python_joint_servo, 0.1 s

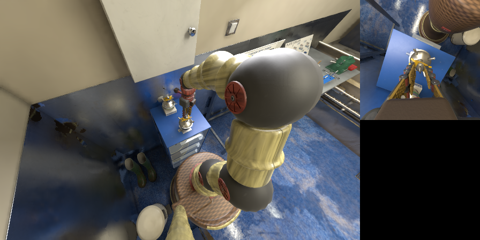R joints 12 -12 30 115 0 47 142, 419 -82 197, 0 0 -100, -44 90 -1, 26. Torso joints 256. Camera 36 160 853, 47 -24 -85, -45 -89 0
arm.servo_j([0.210, -0.216, 0.532, 2.000, -0.004, 0.820, 2.478])
arm.gripper.move(0.026)
torso.move(0.256)

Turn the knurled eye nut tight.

arm.servo_j([0.209, -0.218, 0.529, 1.999, -0.005, 0.828, 2.479])
arm.gripper.move(0.046)
